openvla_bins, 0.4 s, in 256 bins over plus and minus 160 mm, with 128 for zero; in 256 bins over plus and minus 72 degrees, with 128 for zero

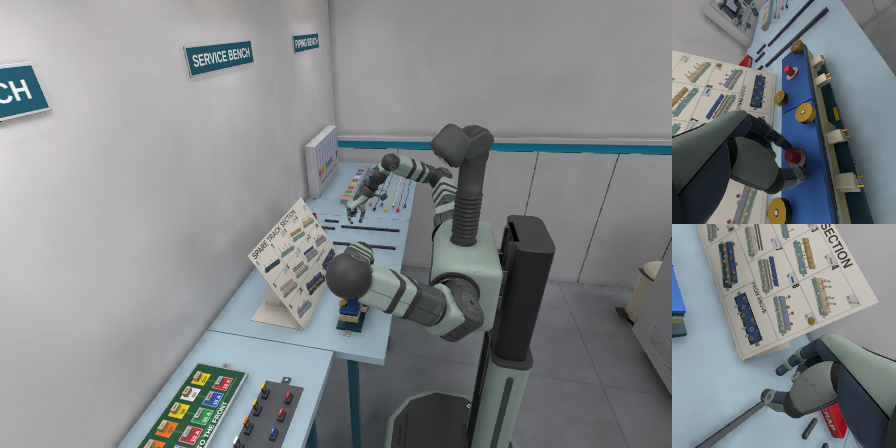R 80 -11 1456, 6 88 48, -98 15 -15, 12, tips 13 22 104, 13 56 105, 6 36 62, -8 34 56. L 55 222 1169, 5 88 48, 27 45 -85, 14, tips 12 -20 105, 12 -58 105, 6 -36 60, -8 -34 56. Base. Camera 842, -6 -88 -48

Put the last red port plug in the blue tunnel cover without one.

128 128 128 128 128 128 37 128 128 128 128 128 128 128 128 128 128 128 128 127 115 121 128 128 128 39 128 126 128 128 128 128 128 128 129 128 128 128 128 128 128
